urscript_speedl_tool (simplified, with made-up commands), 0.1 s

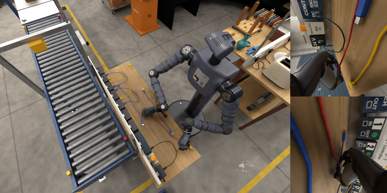R -34 1224 537, -54 65 54, -71 -1 -70, 1, tips 17 35 106, 18 59 108, 6 43 69, -10 40 61, -21 39 55. L 298 1193 195, 40 65 -65, 85 0 53, 2, tips 17 -35 106, 19 -58 108, 7 -45 65, -10 -43 57, -22 -41 52. Base. Camera 1227, -2 87 49, 100 2 0

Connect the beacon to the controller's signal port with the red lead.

right: speedl(in_tool([0.000, 0.000, 0.000, 0.00, 0.00, 0.00]), a=5)
right: rq_move(255)
right: set_thumb([0.000, 0.000, 0.000])
right: set_index([0.000, 0.000, 0.000])
right: set_middle([0.000, 0.000, -0.009])
right: set_ring([0.000, 0.000, 0.000])
right: set_little([-0.010, 0.010, -0.012])
left: speedl(in_tool([0.000, 0.000, 0.000, 0.00, 0.00, 0.00]), a=5)
left: rq_move(255)
left: set_thumb([0.000, 0.000, 0.000])
left: set_index([0.000, 0.000, 0.000])
left: set_middle([0.000, 0.000, 0.000])
left: set_ring([0.000, 0.000, 0.000])
left: set_little([0.000, 0.000, 0.000])
set_base([0.000, 0.000, 0.00])
